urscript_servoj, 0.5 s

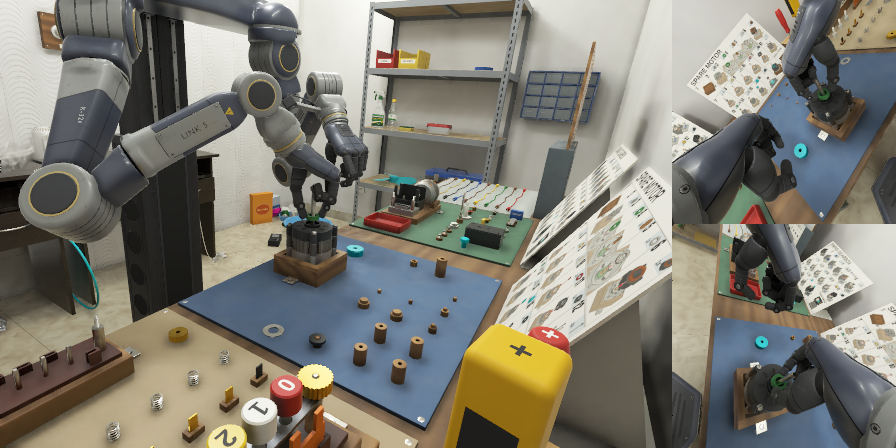R joints 41 36 -78 118 43 -82 4, 369 -9 122, -5 4 -100, 58 81 0, 11, tips 15 28 124, 15 64 125, 6 44 71, -10 41 63, -21 40 57. L joints 81 17 -94 138 21 -98 3, 340 130 143, 0 0 -100, -90 43 0, 9, tips 17 -30 106, 18 -65 108, 6 -43 74, -10 -40 66, -21 -39 59. Torso joints 619. Base. Camera 764 -585 332, -49 82 -32, 85 53 6
servoj([0.7232, 0.6302, -1.3628, 2.0602, 0.7457, -1.4270, 0.0777]) # right
rq_move(226) # right
set_thumb([0.015, 0.028, 0.124]) # right
set_index([0.015, 0.064, 0.125]) # right
set_middle([0.006, 0.044, 0.071]) # right
set_ring([-0.010, 0.041, 0.063]) # right
set_little([-0.021, 0.040, 0.057]) # right
servoj([1.4150, 0.2946, -1.6338, 2.4161, 0.3718, -1.7084, 0.0554]) # left
rq_move(230) # left
set_thumb([0.017, -0.030, 0.106]) # left
set_index([0.018, -0.065, 0.108]) # left
set_middle([0.006, -0.043, 0.074]) # left
set_ring([-0.010, -0.040, 0.066]) # left
set_little([-0.021, -0.039, 0.059]) # left
set_torso([0.619])
set_base([0.000, 0.000, 0.0000])

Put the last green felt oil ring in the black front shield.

servoj([0.7402, 0.6179, -1.3763, 2.0542, 0.7392, -1.4169, 0.0616]) # right
rq_move(255) # right
set_thumb([0.015, 0.032, 0.123]) # right
set_index([0.015, 0.061, 0.125]) # right
rq_move(231) # left
set_index([0.017, -0.064, 0.108]) # left
set_middle([0.006, -0.044, 0.074]) # left
set_ring([-0.010, -0.040, 0.065]) # left
set_little([-0.021, -0.039, 0.060]) # left
